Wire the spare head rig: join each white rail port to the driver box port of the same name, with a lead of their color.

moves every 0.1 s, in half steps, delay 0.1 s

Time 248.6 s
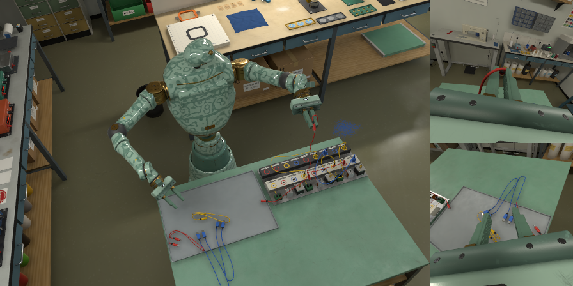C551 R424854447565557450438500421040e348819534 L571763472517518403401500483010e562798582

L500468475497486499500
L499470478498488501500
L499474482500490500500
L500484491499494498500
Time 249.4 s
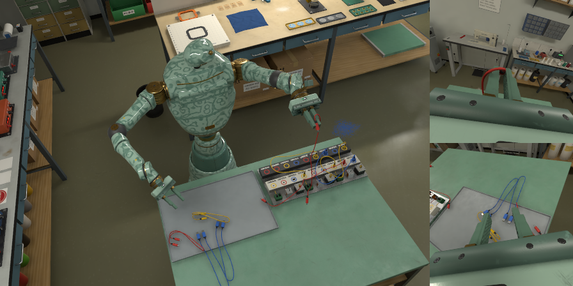C551 R424854447565557450438500421040e348819534 L572755466529517406404500471010e550789575

L498498501
hold
hold
hold
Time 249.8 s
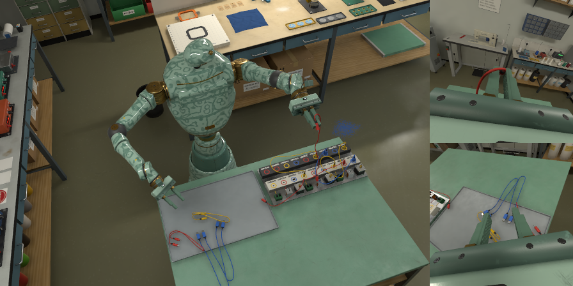C551 R424854447565557450438500421040e348819534 L572755465528517406404500471010e550789575

hold
hold
hold
hold
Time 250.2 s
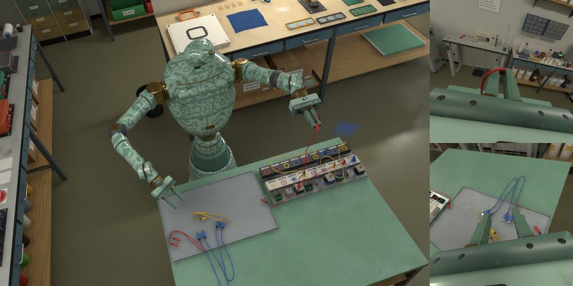C551 R424854447565557450438500421040e348819534 L572755466528517406404500471010e550789575

hold
hold
hold
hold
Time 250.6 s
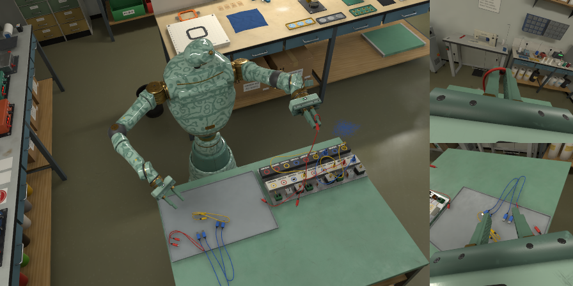C551 R424854447565557450438500421040e348819534 L572755466528517406404500471010e550789575

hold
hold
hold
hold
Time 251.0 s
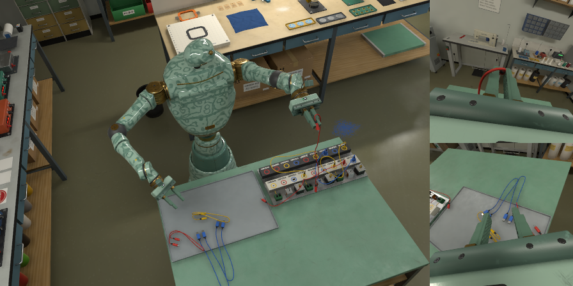C551 R424854447565557450438500421040e348819534 L572755466528517406404500471010e550789575

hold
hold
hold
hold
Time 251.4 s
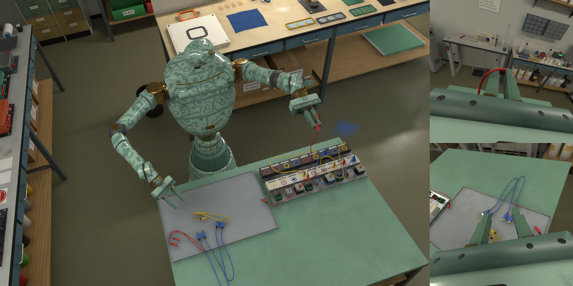C551 R424854447565557450438500421040e348819534 L572755466528517406404500471010e550789575

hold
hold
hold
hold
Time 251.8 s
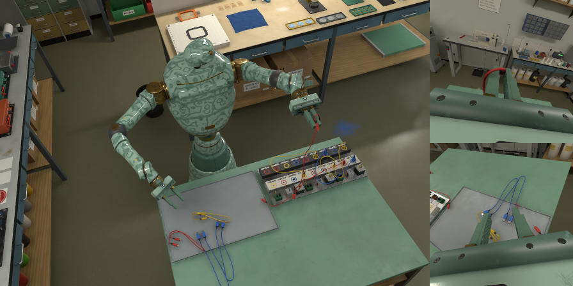C551 R424854447565557450438500421040e348819534 L572755466528517406404500471010e550789575

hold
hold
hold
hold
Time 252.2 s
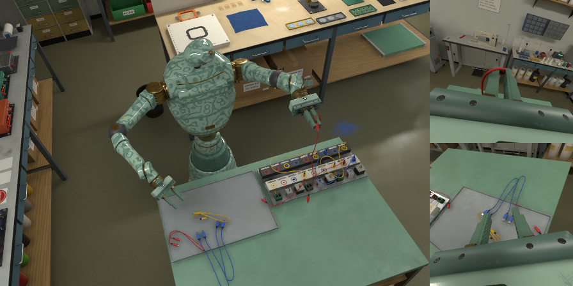C551 R424854447565557450438500421040e348819534 L572755466528517406404500471010e550789575

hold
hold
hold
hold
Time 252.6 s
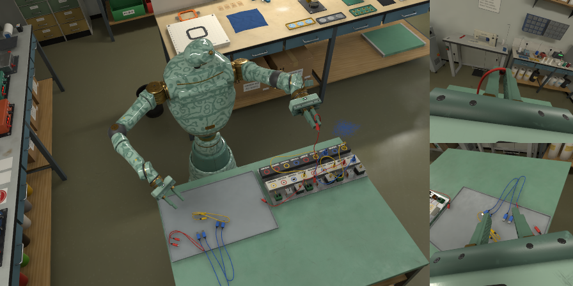C551 R424854447565557450438500421040e348819534 L572755466528517406404500471010e550789575

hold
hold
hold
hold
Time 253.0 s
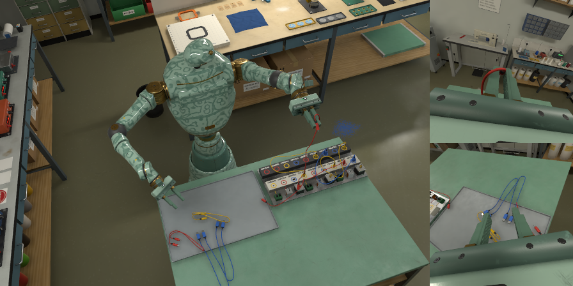C551 R424854447565557450438500421040e348819534 L572755466528517406404500471010e550789575

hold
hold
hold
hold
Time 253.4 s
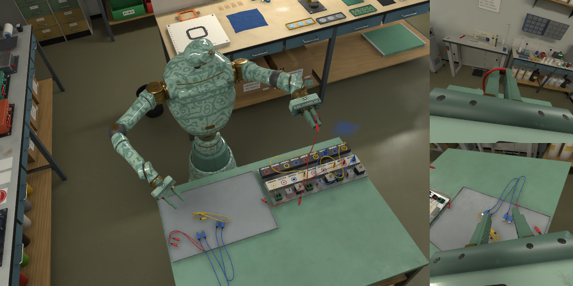C551 R424854447565557450438500421040e348819534 L572755466528517406404500471010e550789575

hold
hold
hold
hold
